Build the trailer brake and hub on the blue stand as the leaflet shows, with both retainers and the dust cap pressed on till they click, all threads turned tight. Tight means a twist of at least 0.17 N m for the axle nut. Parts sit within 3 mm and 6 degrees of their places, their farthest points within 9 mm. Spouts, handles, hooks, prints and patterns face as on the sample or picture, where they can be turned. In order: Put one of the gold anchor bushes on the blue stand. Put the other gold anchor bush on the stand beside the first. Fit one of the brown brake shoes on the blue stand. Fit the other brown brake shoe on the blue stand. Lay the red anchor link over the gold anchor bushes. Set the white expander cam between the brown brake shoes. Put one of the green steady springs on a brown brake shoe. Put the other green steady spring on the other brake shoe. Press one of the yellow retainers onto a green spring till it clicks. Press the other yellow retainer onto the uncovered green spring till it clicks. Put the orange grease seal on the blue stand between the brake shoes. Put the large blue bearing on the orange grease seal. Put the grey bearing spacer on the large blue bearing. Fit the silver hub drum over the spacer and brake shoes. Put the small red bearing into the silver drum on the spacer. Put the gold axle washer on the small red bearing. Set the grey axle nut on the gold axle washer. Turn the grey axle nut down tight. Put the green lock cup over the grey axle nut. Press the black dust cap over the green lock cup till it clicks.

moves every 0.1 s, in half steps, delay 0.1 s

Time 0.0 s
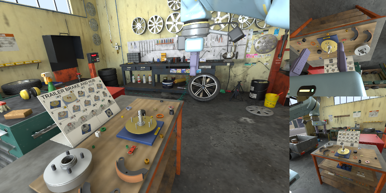C521 R533520344500600500458500409072e547502271

hold
B500497497
B500488488
B500476476
B501464464
B503453454
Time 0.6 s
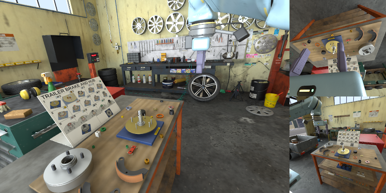C521 R542520352500600500454500411072e551502276

B504445446
B506441442
B510438437
B513438437
B515440439
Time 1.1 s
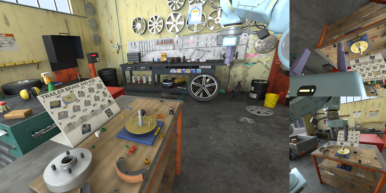C521 R584521384500600500436500423072e575502306

B517447445
B517453450
B516461458
B513472468
B506487480
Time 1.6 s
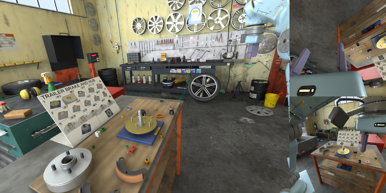C521 R621521408499600500422499437072e599502334

hold
hold
hold
hold
hold
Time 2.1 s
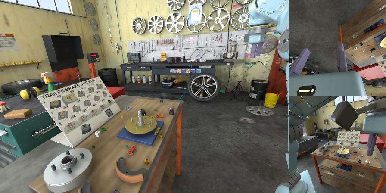C521 R624520408500600500421500439072e602502337

hold
R500492500e500492500
R500476500e500476500
R500462500e500462500
R500452500e501460504
R500448500e502462506
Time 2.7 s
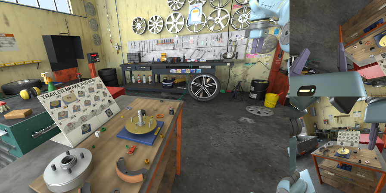C521 R624514408500600500421500439072e602497337

R500454500e501462504
R500460500e501460502
R500462500e500462500
R501462502e500460500
R500462500e500458500
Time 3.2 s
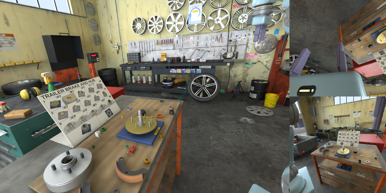C521 R624502408500600500421500439072e603487338

R500466500e499458498
R500474500e498458492
hold
hold
hold
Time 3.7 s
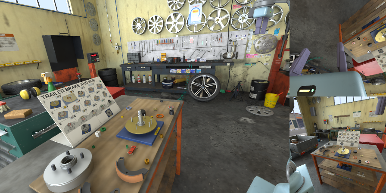C521 R624496408500600500421500439072e602477337

hold
hold
R483512493500502500460
R463526483500502500460
R441540473500504500460
R429554469500506500470
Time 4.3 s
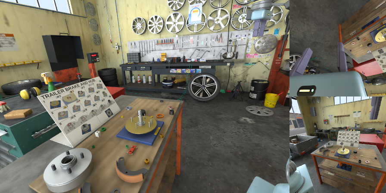C521 R620499407500600500420500439060e600475332

R422560467500506500500
R419560463500506500500
R419562463500508500500
R417564464500508500500
R419562465500508500500
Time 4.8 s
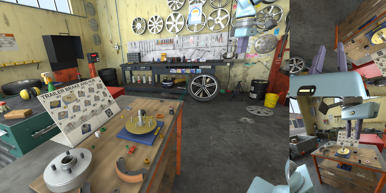C521 R599515397500600500417500445030e591468316

R419564463500508500500
R419562463500508500500
R419562465500508500500
R417562466500508500500
R417562464500508500500
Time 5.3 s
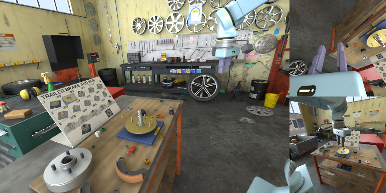C521 R577533387500600500413500451030e587467308

R421562465500510500500
R419564463500510500500
R417564464500510500500
R417564464501510502500
R417564464501508502500
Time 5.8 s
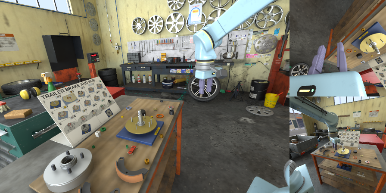C521 R554550377500600500409500459030e583467308

R419562463500508500500
R419562465500508500500
R419562465500508500500
R419562463500510500500
R417564464500510500500
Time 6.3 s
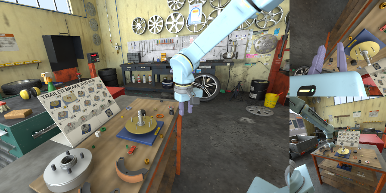C521 R532568367500600500406500466030e576469317

R419564465500508500500e448524548
R419564465501508502500
R419562463501508502500
R416562462500506500500
R422560467500506500500
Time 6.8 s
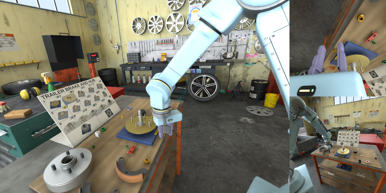C521 R509586356500600500404500474030e560477329

R429556469500506500500
R441546475500504500500
R458532482501504502500
R480516490501502502500
hold
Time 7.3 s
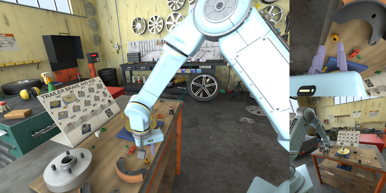C521 R492599349500600500402500478030e542486332

hold
hold
R503512501
R505522503
R504528501
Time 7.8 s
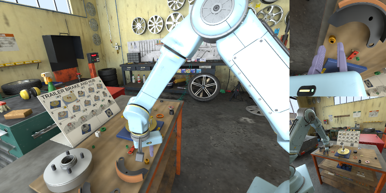C521 R491601348500600500402500478030e541487333

R504526501
R503522501
R500516500
R500508500
hold
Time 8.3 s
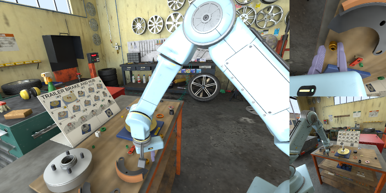C521 R492607349500600500402500478030e538490335

hold
R499500498500500500478
hold
hold
hold
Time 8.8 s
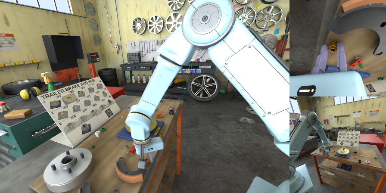C521 R492607349500600500402500478019e537490335

hold
hold
hold
hold
R500484500
R502470506500502500500
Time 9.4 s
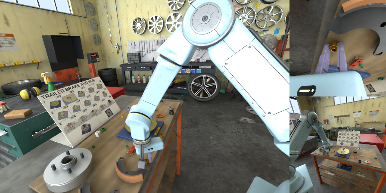C521 R492607349500600500402500478018e537490335

R504462532500510500500
R507460565500518500500
R510462589500528500500
R512466601500534500500
R511468606500536500500e519512538
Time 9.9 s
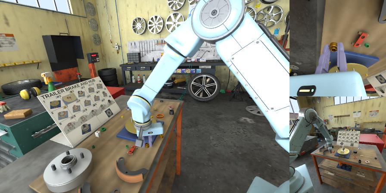C521 R493597364500600500400500495018e544487337

R514468607500536500500
R512470601500534500500
R511472597502530499500
R508478575502522499500
R507484553500514500500
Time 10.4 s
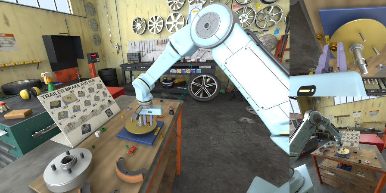C521 R496589391500600500403500526018e547491346

R503492528500508500500
hold
hold
hold
hold
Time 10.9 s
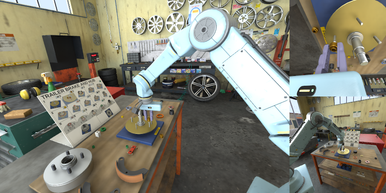C521 R497587397500600500405500531018e547493349

hold
R499500498
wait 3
R501504502
R501510504
R501512504
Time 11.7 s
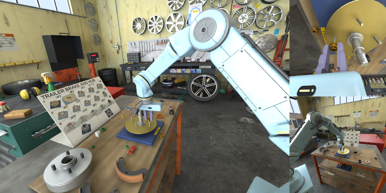C521 R497588397500600500405500531018e547493349

R501510502
R501510502
R500514500
R500522500
R500528500
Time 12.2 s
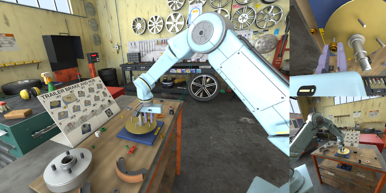C521 R497591397500600500405500531018e546494350

R500524500
R499516498
R499512498
R500510500
hold
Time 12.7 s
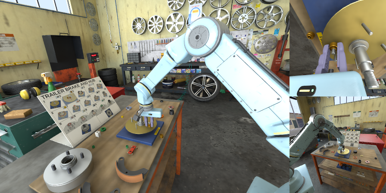C521 R497597397500600500405500531018e545497352

hold
hold
R500500500500498500510
R500500500500498500506
hold
hold
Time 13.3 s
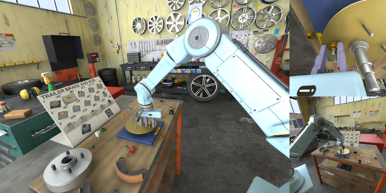C521 R497597397500600500405500530024e545497352

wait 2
R498498501
R498496501
R498486501
R500474500
R500462500
R503456497500496500506
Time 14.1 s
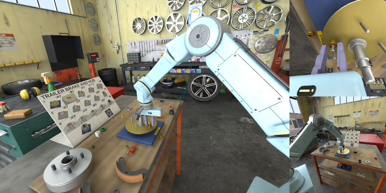C521 R497594397500600500405500530024e545496351

R521468481500470500500
R541492465499440498500
R550508460500426500500e549474496
R544518462498422501500
R536530467498424501500
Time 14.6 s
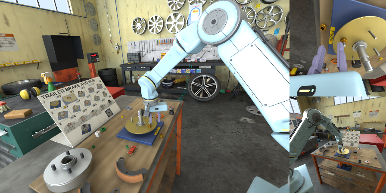C521 R504588391500600500400500492030e554489348

R529542474500426500500
R520548483500438500500
R508544493500452500500
R503528497500474500500
R502508499500492500500
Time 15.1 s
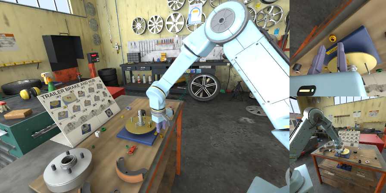C521 R511599385500600500424500435030e559490352

hold
hold
R501512502
R503522501
R503526501
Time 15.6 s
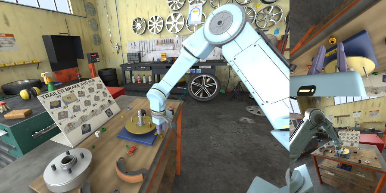C521 R511601385500600500426500432030e559491353

R500526500
R500520500
R501516502
hold
R500502500
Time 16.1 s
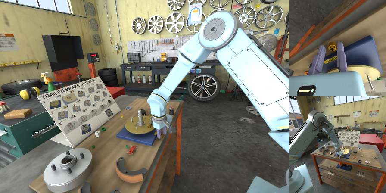C521 R512607385500600500426500432030e557494356

R500500500500500500478
R500500500
hold
hold
hold
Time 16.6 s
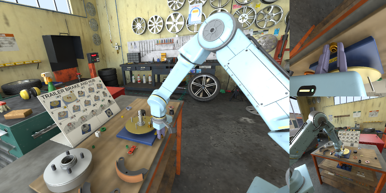C521 R511608385500600500426500432018e556495356

hold
hold
hold
R500484500
R500466500500502500500
R499448503500514500500
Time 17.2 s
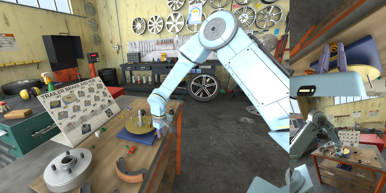C521 R511605386500600500426500433018e557494356

R494436508498526501500
R482430523497538499500
R471436541497546499500e496498495
R459460555497546499500
R459482562497540499500
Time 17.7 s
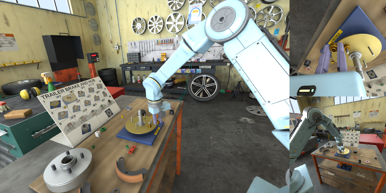C521 R507588392500600498408500460018e559489351

R464498550498528501500
R475500533500518500500
R489500516500510500500
R496500506
hold
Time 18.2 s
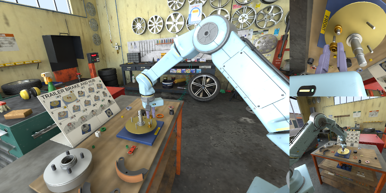C521 R500587402500600497402500479018e552496356

hold
R500506500
R502510499
R500510500
R500508500
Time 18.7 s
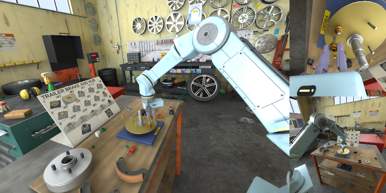C521 R500589402500600497402499479018e552496356

R500510500
R500514500
R500520500
R500526500
R500524500
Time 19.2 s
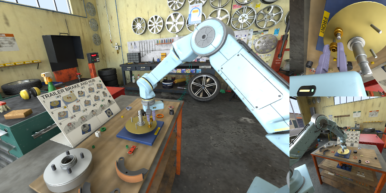C521 R500593402500600497402499479018e551498357

R500518500
R500512500
R500508500
R500504500
hold
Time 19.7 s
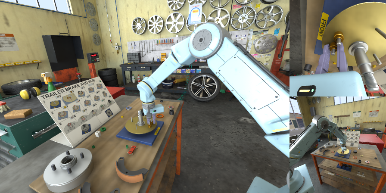C521 R500597402500600497402499479018e550500359

hold
R500500500498500501510
R500500500498500501506
hold
hold
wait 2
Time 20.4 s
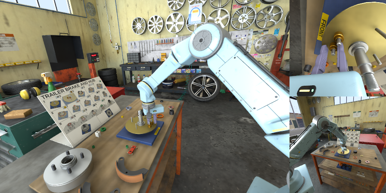C521 R500597402500600496402499479024e551500359

hold
R497496499
R497484499
R498472501
R500460500
R498456494500504500519
R488468464502528499500
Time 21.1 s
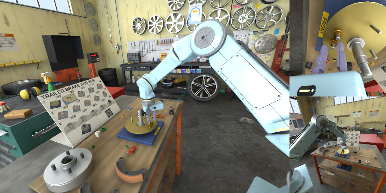C521 R499591402500600496402499479024e551498357

R478488433501556497500
R472504421501570497500
R475512422501576497500
R475514424499578498500e472484454
R477512430499576498500e476486457
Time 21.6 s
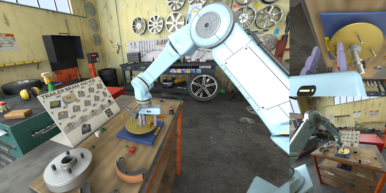C521 R494588385500600497404501529043e546491344

R478512432501578497500
R476512432502576499500
R478512433500576500500
R478512432499578498500
R478512432501576497500
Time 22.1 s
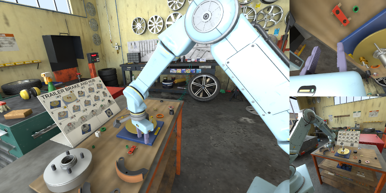C521 R488592366500600498449501586043e538487331

R476514428502576499500
R475514424500574500500
R473512425500572500500
R479512435502558499500
R484508451502540499500
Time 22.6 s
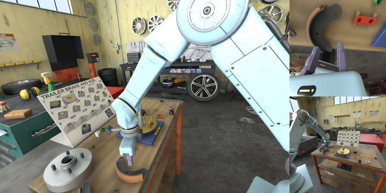C521 R481596346500600499518501598043e529487314

R494504475500520500500
R498502494
hold
R500500500
R499502498
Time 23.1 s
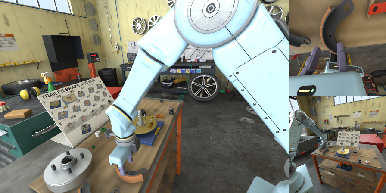C521 R479597339500600500536500593043e527487309

R497514497
R494528496e487512511
R497534497e482516510
R499534498e479518501
R499530498e480516496
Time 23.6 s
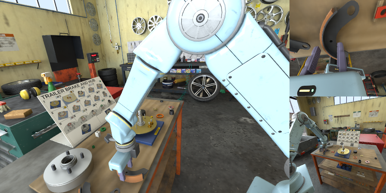C521 R479603339500600499536500593043e525490310

R499520498e485512494
Re492506496
hold
R500500500
R500500500500502500477
hold
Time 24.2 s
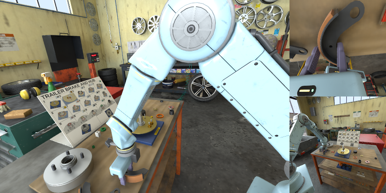C521 R479606338500600500536500593043e521492309

hold
hold
hold
hold
hold
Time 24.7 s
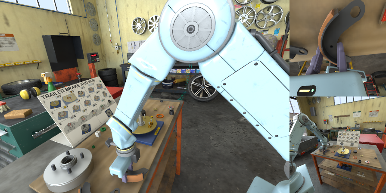C521 R479606338500600500536500593033e521492309

hold
R500486500
R501466502500496500500
R501442510500476500500
R503424522500452500500
R507424546500436500500
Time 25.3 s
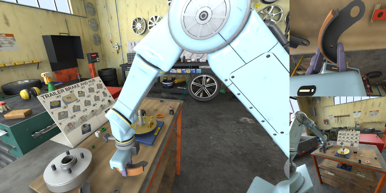C521 R479598340500600500524500597033e525489308

R511436566500428500500
R513454578500426500500
R513464580500424500500
R513468580500422500500
R512470576500424500500
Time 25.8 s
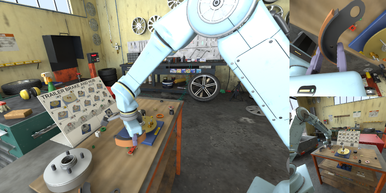C521 R482583359500600500456500590033e536484319

R512468576500424500500
R512470574500424500500
R511470572500424500500
R511470572500422500500e524514553
R511472572500424500500
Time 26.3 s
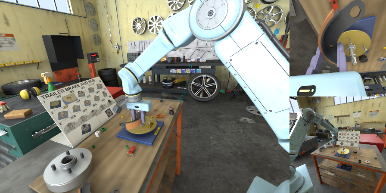C521 R485575379500600500407500538033e541486333

R513470573500424500500
R511470572500422500500
R512470574501422502500
R512474576501424502500
R513480578500424500500
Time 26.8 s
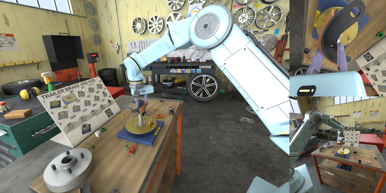C521 R488567400500600499406499466033e547492346

R511506572502424499500
R510536564502424499500
R507568540500426500500
R502584514501432502500
R500574500501446502500
